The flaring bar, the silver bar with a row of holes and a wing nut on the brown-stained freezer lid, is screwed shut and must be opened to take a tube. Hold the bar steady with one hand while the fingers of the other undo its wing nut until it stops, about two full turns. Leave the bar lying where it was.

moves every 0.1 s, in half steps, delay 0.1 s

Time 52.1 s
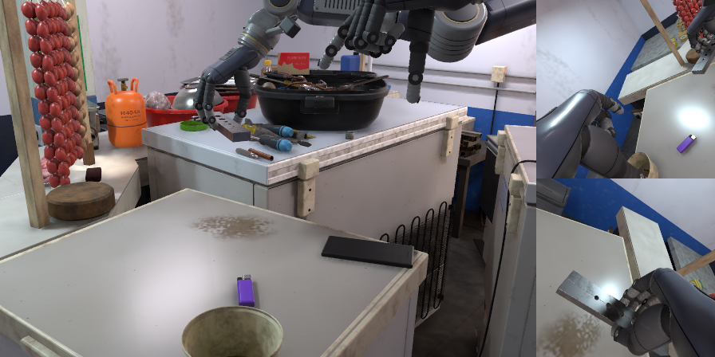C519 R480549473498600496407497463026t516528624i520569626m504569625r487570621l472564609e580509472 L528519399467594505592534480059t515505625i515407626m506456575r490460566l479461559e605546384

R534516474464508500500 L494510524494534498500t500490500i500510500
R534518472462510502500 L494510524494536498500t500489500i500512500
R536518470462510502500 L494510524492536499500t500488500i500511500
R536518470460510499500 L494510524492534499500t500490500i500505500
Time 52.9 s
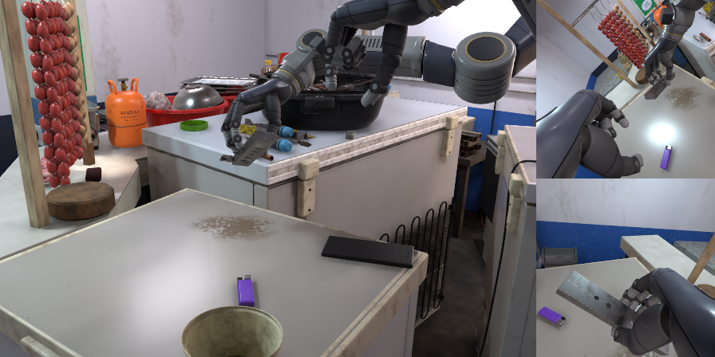C519 R493558458493582443404480483026t515528624i520568626m504569625r487570621l472564609e592526460 L524524410474596510569526433026t515483625i515427626m506456574r490460566l479461559e599541382

R536522470460508497500 L494508524494534500500t500496500m500500501
R536522468460508497500 L494510524494534500500t500490498i500507498m500500499r500500499l500500499
R536522470460510497500 L492510524494534498500t500498500i500499500m500499500r500500501l500500501
R536522468460510497500 L492510526494534498500l500500501
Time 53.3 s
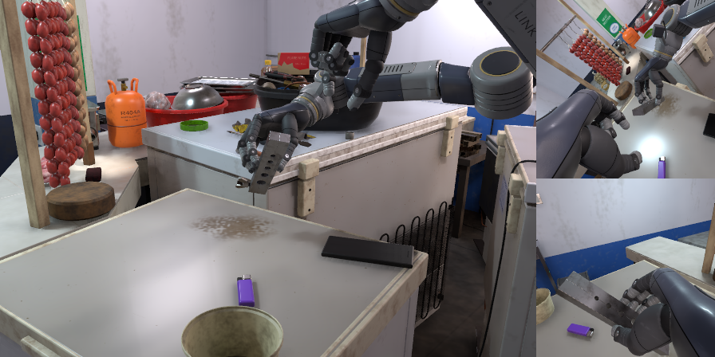C519 R500563450490561421402479496026t515528624i520568626m504569625r487570621l472564609e598530455 L522526415479597512549521416014t515475624i516434624m506456573r490460565l479461559e595537381

R536522468460508497500 L494510526494534498500m500500501l500500501
R536522466460508495500 L494510526494534500500i499498500
R536522466460508495500 L494510526492534499500
R534522466460510495500e519508485 L494510526492534497500
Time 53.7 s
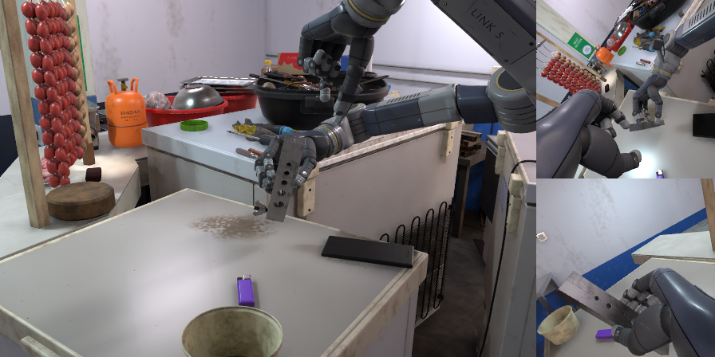C519 R507567443485536408402482509026t515528624i520568626m504569625r487570621l472564609e605535451 L520529421484598512526516405020t515477624i515429625m506456574r490459566l479461560e590531382

R532520470464508496500e515504489 L492510526494534498500
R526516474470506498500e512504493 L492512526494536498500
R521512483478504499500 L492518528494536500500
R517508487484502499500 L492522528494532500500
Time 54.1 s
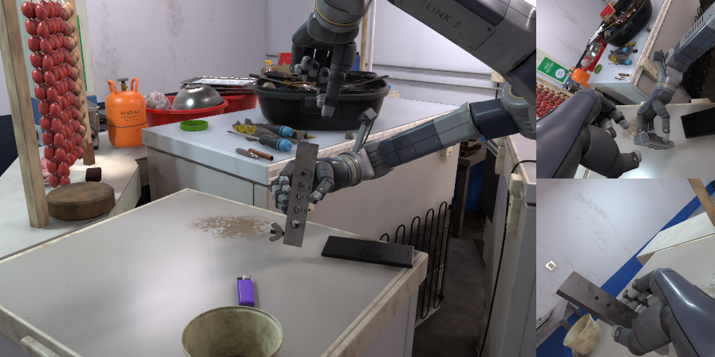C519 R513572436480512403403488519026t515528624i520568626m504569625r487570621l472564609e609536449 L518532426489599511500511401020t515477624i515429625m506456574r490459566l479461560e584522384

R508500495492502499500 L494528524494526500500
L497534518496520500500
R504496500 L499532510498512500500
L500524504
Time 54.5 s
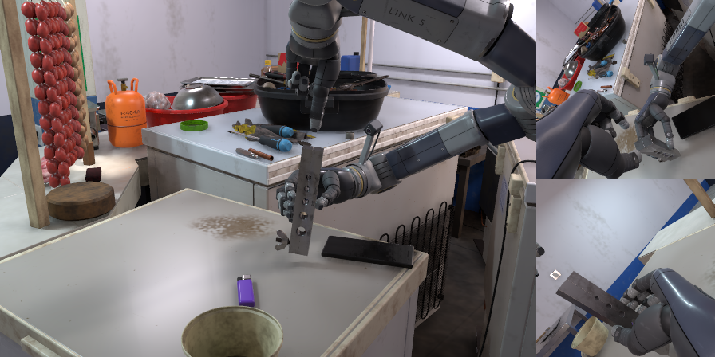C519 R514572435478507403403490521026t515528624i520568626m504569625r487570621l472564609e610536448 L516539431492599509481507402020t515477624i515429625m506456574r490459566l479461560e582517387

L502512502
hold
hold
hold
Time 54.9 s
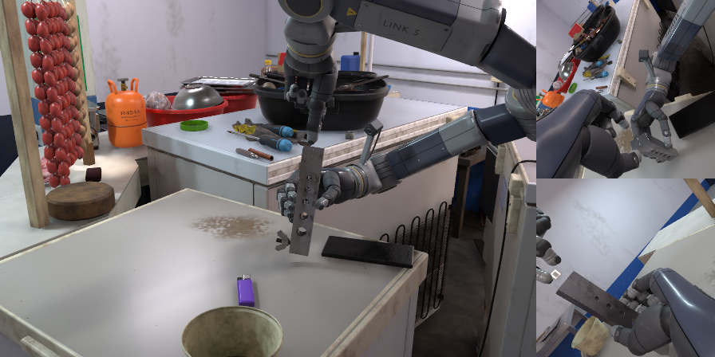C519 R514572435479507403403490521026t515528624i520568626m504569625r487570621l472564609e610536448 L516542431491599509481507402020t515477624i515429625m506456574r490459566l479461560e582518387

hold
hold
R502494498
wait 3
R502496502 L506506500t500498500i500501500
L506516500t500489498i501509498m500500499r500500498l500500499
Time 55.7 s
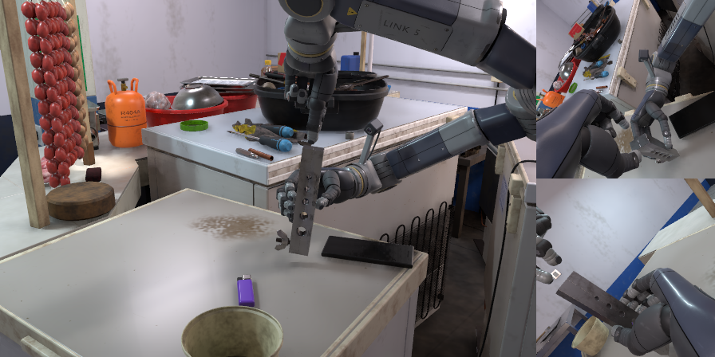C519 R514572435479507403403490521026t515528624i520568626m504569625r487570621l472564609e610536448 L516542431491599509481507402020t515477624i515429625m506456574r490459566l479461560e582518387

L504526500500500502500t500497500i500502500m500501500r500500499l501500500
L502530502t501492498i501507499m500500499l500500499
L502530502t501484495i502516496m500500497r500500498l500500498
L502528502t500499500i500501500m500499500r500500501l500501500
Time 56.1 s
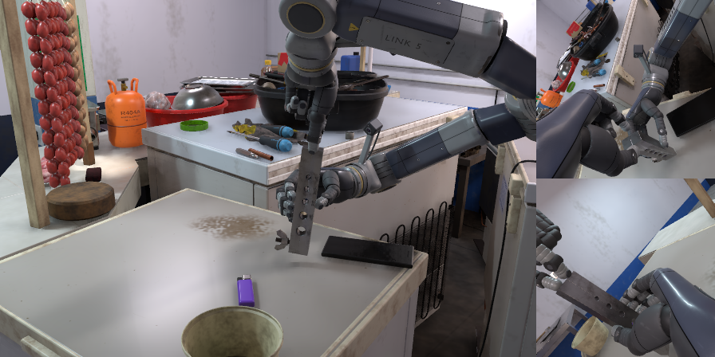C519 R514572435479507403403490521026t515528624i520568626m504569625r487570621l472564609e609536448 L516548431491599509481507402008t516469623i516436624m506457573r490460565l479461559e583521387

L502522502t499508502i499494502m500500502l500500501
L502516502t499510502i498492502m500500502
L504506502500500502500t500506501i499496501m500500501
Lt500501500i500499500
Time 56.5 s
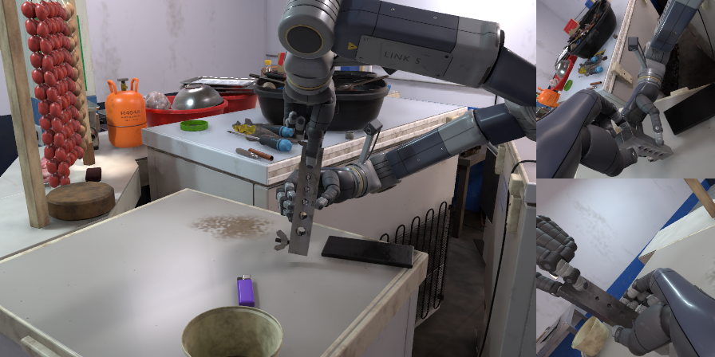C519 R514572435479507403403490521026t514528624i520568626m504569625r487570621l472564609e609536448 L516553431491599509481507402015t515474624i515432626m506457574r490460566l478461560e584522387

L504498500i500501500
Lt500499500
Lt500496500i500505500
Li500506500
Lt500496500i500506500
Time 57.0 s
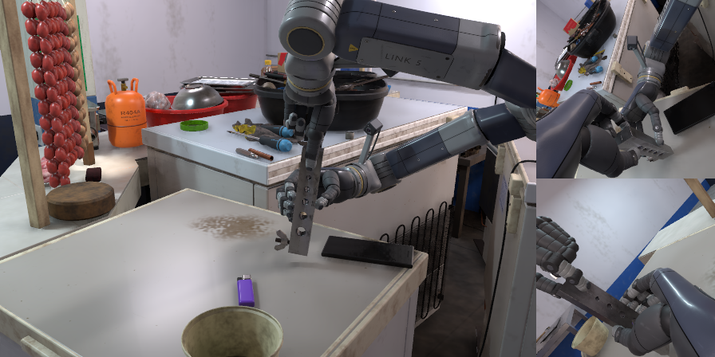C519 R514572435479507403403490521026t514528624i520568626m504569625r487570621l472564609e609536448 L516553432490599509481507402012t515472624i515435626m506456574r490460566l478461560e584522387

Lt500496500i501506500
Li501506500
Lt500497500i501507499
Lt500494498i501509497r500500499
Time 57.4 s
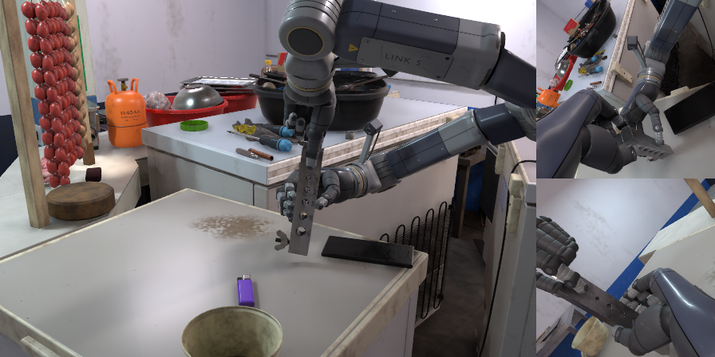C519 R514572435479507403403490521026t514528624i520568626m504569625r487570621l472564609e609536448 L516553432490599509481507402006t515469624i516441626m506456574r490460566l478461560e584522387

Lt502479493i504521491m500500497r500500497l501500498
Lt504466485i507531483
Lt504464483i506534480m500500497r500500497l501500497
Lt503464482i504535479m500500497r500500497
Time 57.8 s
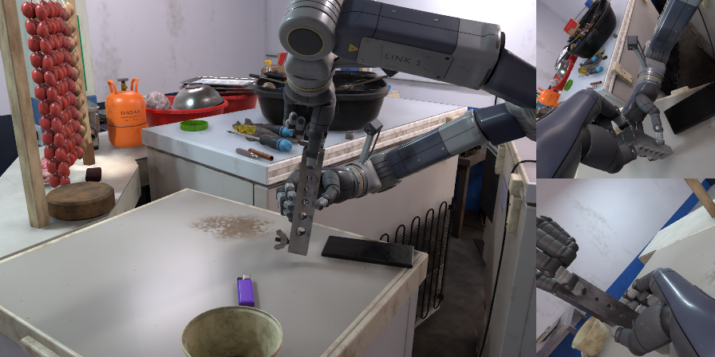C519 R514572435479507403403490521026t514528624i520568626m504569625r487570621l472564609e610536448 L516553432490599509481507402003t516467624i517443626m506456572r490460564l479461558e584522387

Lt505464482i507535480m500500497l501500497
Lm500500497r500500497
Lm500500497l500500498
Lm500500497r499500497l500500498
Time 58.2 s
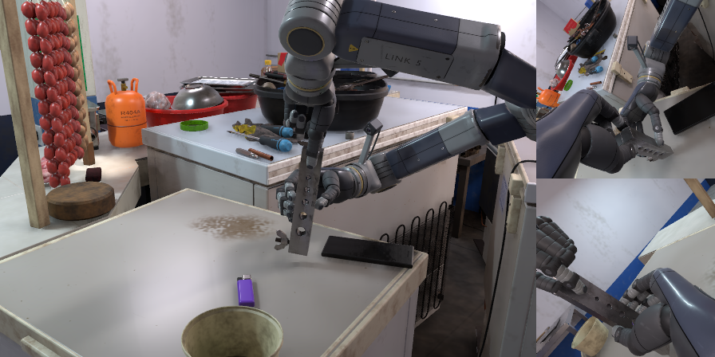C519 R514572435479507403403490521026t514528624i520568626m504569625r487570621l472564609e609536448 L516553432490599509481507402002t515467624i516443626m507456568r491460560l479461554e584522387

R504498500t503527490i500483495m500493498r500497499
Rt501509498i500494499m500497500r500499500 Lm500500497r500499498l500499498
Rt500499500i500501500m500501500r500501500l500501500
Rt500498500i500502500m500502500r500502500l500503500
Rt500498500i500503500m500504500r500504500l500504500 Lm500499498r499499499l500499499
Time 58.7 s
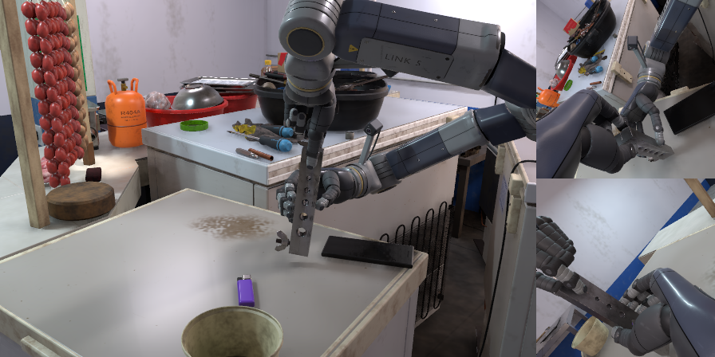C519 R514572435479507403403490521030t514525624i520570626m504570626r487571621l472565609e610536448 L516553432490599509481507402002t515467624i516443626m507456564r491459557l479460552e584522387

Rt501497500i500504500m500505500r500505500l500505500
Rt501487500i500510500m500511500r500512500l500513500
Rt501484499i501510499r500510500l500515500 Lr500499499l500499499
Rt501490500m500505500r500505500
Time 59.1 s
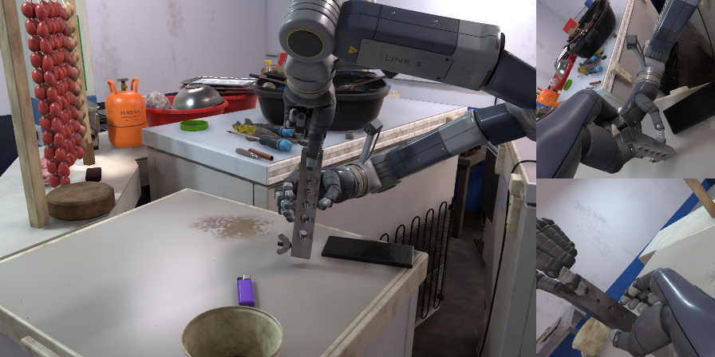C519 R514572435479507403403490521046t514517624i520577626m504579626r487580621l472576610e609536448 L516553431490599509481507402003t515467624i516443626m507455562r490458557l478459551e584522387

Rt500498500i501502500
hold
Rt500502500
hold
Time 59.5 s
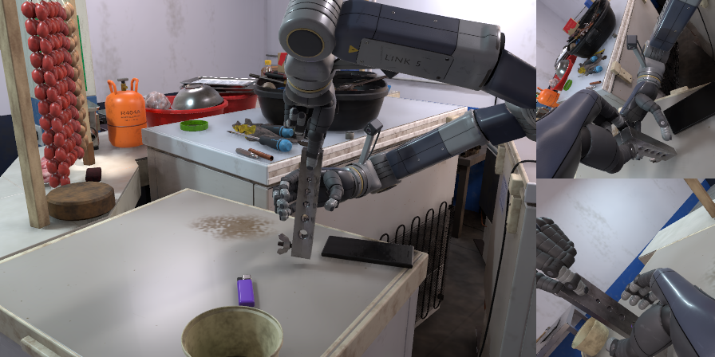C519 R514572435479507403403490521055t515512624i521581626m504582626r487582621l472583609e609536448 L516553432490599509481507402003t515467624i516443626m507455562r490458556l478458551e584522387

hold
L504494500502498500500
L504494500502486498500
L504494500502470498500
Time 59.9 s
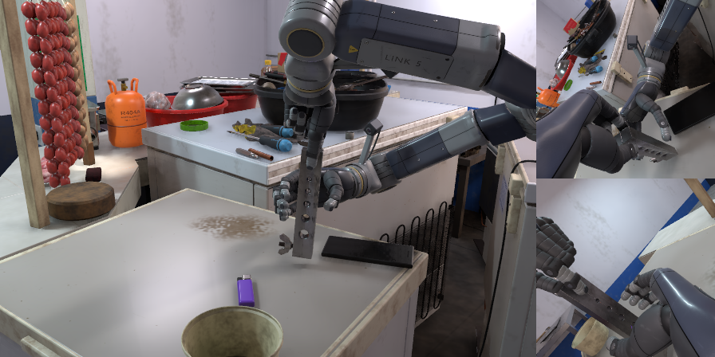C519 R514572435479507403403490521054t515512624i521581626m504582626r487582621l472583609e610536448 L516553432490599509483507402003t515467624i516443626m507455562r490458556l478458551e585523387

L504496500504450496500
L504496502506436494500
L502494502508432495500
L502494502508432495500
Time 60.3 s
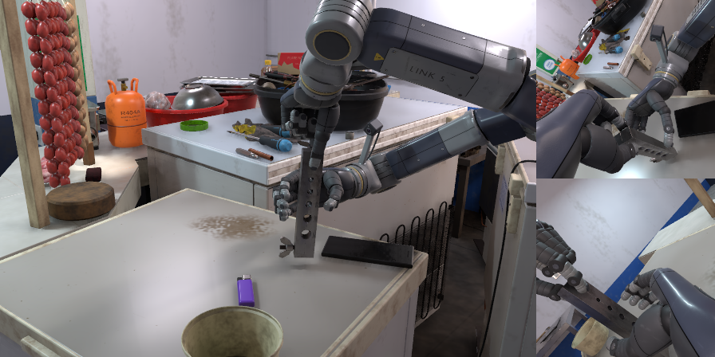C519 R514572435479507403403490520054t515512624i521581626m504582626r487582621l472583609e610536448 L516553432491599509522511403003t515467624i516443626m507455562r490458556l478458551e593535386

R502498500 L502494502506432492500
L502494502506430492500
L502494502506430494500
L502496502506432494500
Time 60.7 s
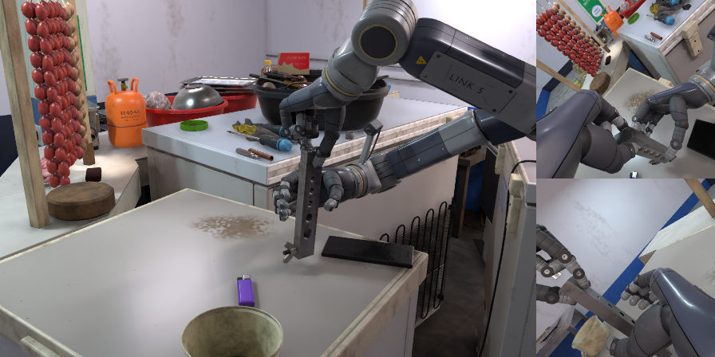C519 R514572435479507403403490520054t515512624i521581626m504582626r487582621l472583609e609536448 L515553432491599509568513428003t515466624i516442626m507455562r490458556l478458551e602543389

L502494502508432495500
L502494500508430495500
L502494500506430492500
L502496502506430492500
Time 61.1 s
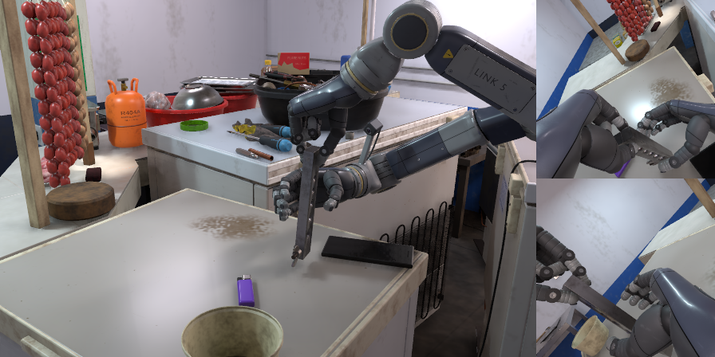C519 R514572435479507403403490521054t515512624i521581626m504582626r487582621l472583609e609536448 L515553432491599511595512472003t515466624i516442626m507455562r490458556l478458551e606546394

L502494502506430494500t507465483r500499500
L502494500506430494500
L502494500506432492500
L502496500506432492500
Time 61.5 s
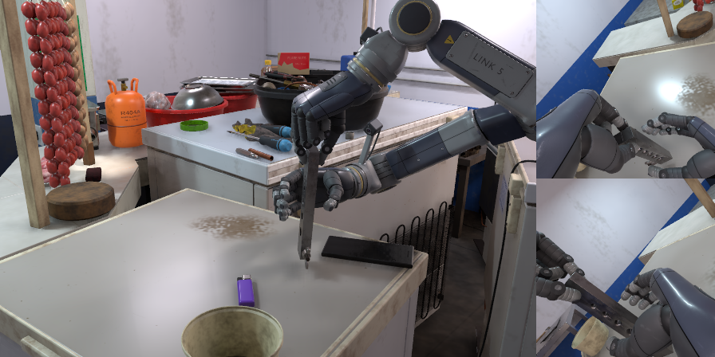C519 R514572435479507403403490521054t515512624i521581626m504582626r487582621l472583609e609536448 L515553432491599511597506525003t515466624i516442626m507455562r490457556l478458551e605543401

L502496498506430492500
L502494498506430492500
L502494498506430492500
L502494500506432494500
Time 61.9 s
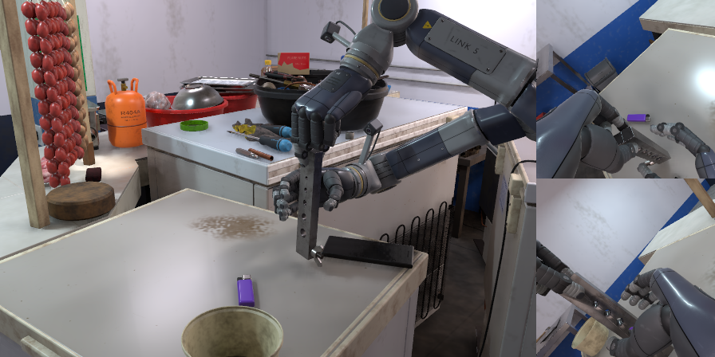C519 R514572435479507403403490521054t515512624i521581626m504582626r487582621l472583609e609536448 L515553432491599511571499570003t515466624i516442626m507455562r490457556l478458551e600535410

L504494500506434494500
L504494498506438494500
L504494498504450494500
L504494498504466496500
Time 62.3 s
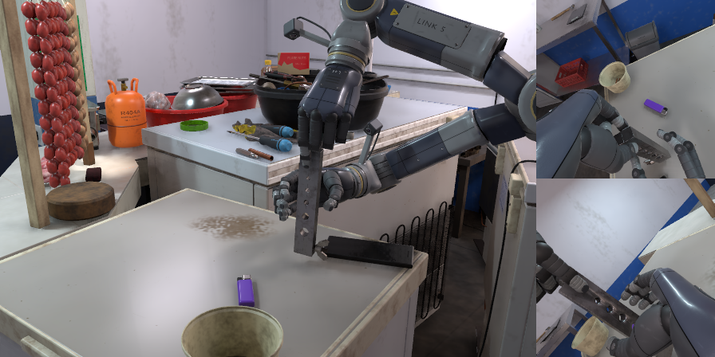C519 R514572435479507403403490521054t515512624i521581626m504582626r487582621l472583609e609536448 L515553432490599511531493595003t515466624i516442626m507455562r490457556l478458551e594523417

L504494498502482498500
hold
hold
hold
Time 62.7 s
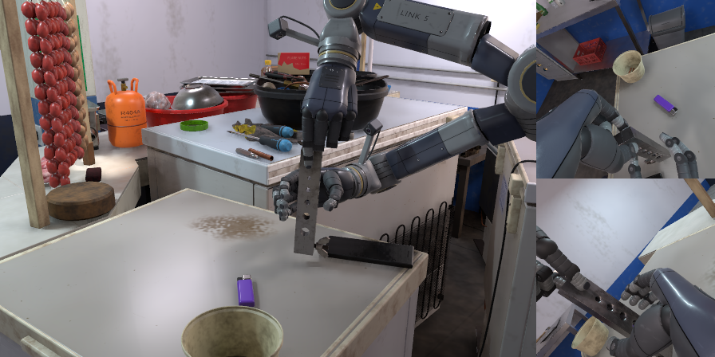C519 R514572435479507403403490521054t515512624i521581626m504582626r487582621l472583609e609536448 L515553432490599511519491598003t515466624i516442626m507455562r490457556l478458551e593521418

hold
hold
L502494498
L502494496
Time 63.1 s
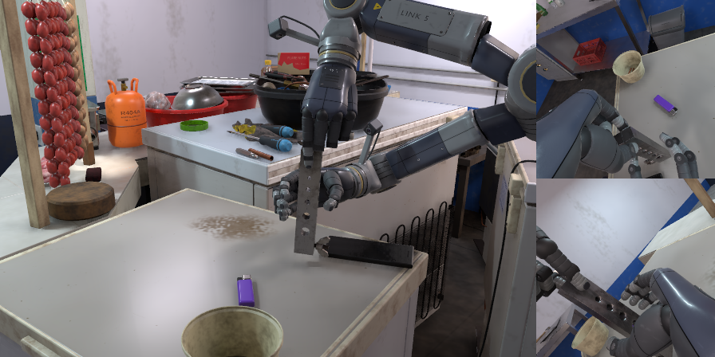C519 R514572435479507403403490521054t515512624i521581626m504582626r487582621l472583609e609536448 L515553432490599511519491598003t515466624i516442626m507455562r490457556l478458551e593521418

hold
hold
hold
R504494500505500490500t500505500i500495499m500494499r500495500l501495500
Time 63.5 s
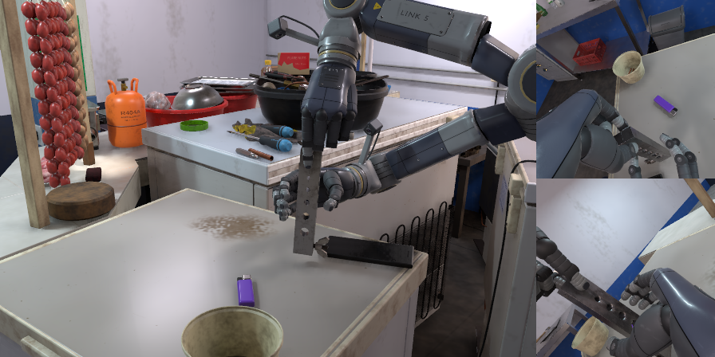C519 R514572435479507403403490521054t515512624i521581626m504582626r487582621l472583609e609536448 L515553431490599511520491598003t515466624i516442626m507455562r490457556l478458551e593521418

R506492502511502483500
R506490500511502483500t500505500i500495500m500495500r500495500
R506494500509500487500t500504500i500496500m500496500r500495500l500496500
R504496500504500492500t500504500i500496500m500495500r500495500l500496500
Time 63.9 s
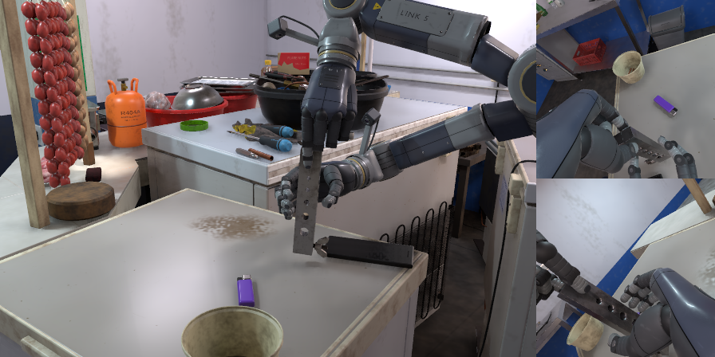C519 R514571435479516403402499521044t515517624i521576625m504576625r487577621l473578609e612535444 L515553431490599511520491598003t515466624i516442626m507455562r490457556l478458551e593521418

Rt500504500i500496500m500495500r500495500l500496500 L502494500
Rt500504500i500496500m500495500r500495500l500496500
R504498500t500504500i500496500m500495500r500495500l500496500
Rt500504500i500496500m500495500r500495500l500496500
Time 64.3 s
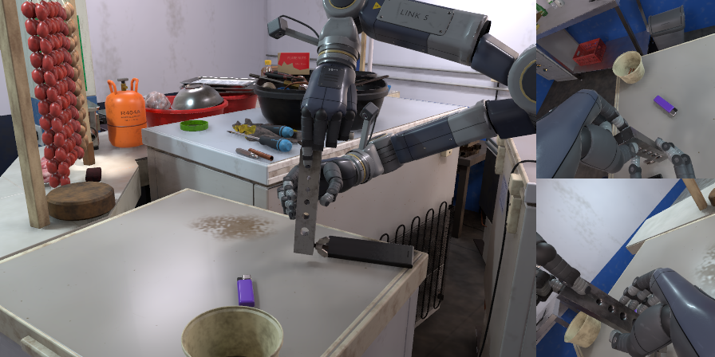C519 R514571436479518404402501521033t515522624i521571625m504570625r487570621l473573609e613535444 L514553432490599511520491598003t515466624i516442626m507455562r490457556l478458551e593520418

Rt500504500i500496500m500498500r500495500l500495500
Rt500499500i500496500m500501500r501500500l500495500
Ri500496500r500501500l500495500
Rt500508498i500498499m500497499r500498499l500496500
